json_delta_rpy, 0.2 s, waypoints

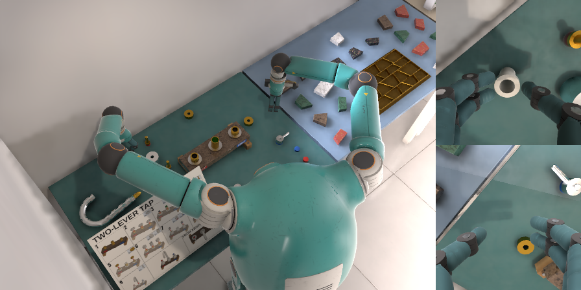R 543 -146 112, 1 0 -100, -94 35 -1, 53, tips 0 -35 145, 12 34 146, -12 35 147. L 509 482 46, 0 0 -100, -28 -96 0, 32, tips 0 25 146, 12 -24 146, -12 -24 147. Base. Camera -454 367 1545, 51 -14 -85, -26 -97 1

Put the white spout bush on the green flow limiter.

{"right": {"position": {"x": -0.5, "y": 0.1, "z": 0.4}, "thumb": {"thumb_x": 0.0, "thumb_y": 0.0, "thumb_z": -0.1}, "index": {"index_x": 0.0, "index_y": 0.1, "index_z": -0.1}, "middle": {"middle_x": 0.0, "middle_y": 0.1, "middle_z": -0.1}}, "left": {"position": {"x": 0.0, "y": 0.0, "z": -3.0}, "rotation": {"roll": 0.0, "pitch": -0.1, "yaw": 0.0}, "grip": 0.17, "thumb": {"thumb_x": 0.0, "thumb_y": -6.0, "thumb_z": 0.0}, "index": {"index_x": 0.0, "index_y": 5.0, "index_z": 0.0}, "middle": {"middle_x": 0.0, "middle_y": 5.0, "middle_z": 0.0}}, "base": {"forward": -0.3, "left": -0.1, "turn_left": 0.0}}
